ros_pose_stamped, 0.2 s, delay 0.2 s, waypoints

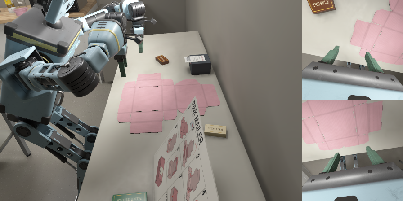R 426 -172 1061, 0 2 -100, -2 -100 -2, 80. L 495 163 1015, 0 -2 -100, -2 -100 2, 80. Base. Camera 557 -1116 1537, -3 82 -57, 100 -3 -9
right_pose: {position: {x: 0.4258, y: -0.1722, z: 1.0606}, orientation: {x: -1.000, y: 0.009, z: 0.001, w: 0.008}}
right_gripper: {position: 0.0800}
left_pose: {position: {x: 0.4948, y: 0.1625, z: 1.0150}, orientation: {x: 1.000, y: -0.008, z: -0.001, w: 0.008}}
left_gripper: {position: 0.0800}
base: {forward: 0.0000, left: 0.0000, turn_left: 0.000}

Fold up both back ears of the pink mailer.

right_pose: {position: {x: 0.4986, y: -0.2039, z: 1.0071}, orientation: {x: -1.000, y: 0.000, z: 0.000, w: 0.000}}
left_pose: {position: {x: 0.5486, y: 0.1113, z: 0.9772}, orientation: {x: 1.000, y: 0.000, z: 0.000, w: 0.000}}
base: {forward: -0.0002, left: 0.0003, turn_left: 0.000}
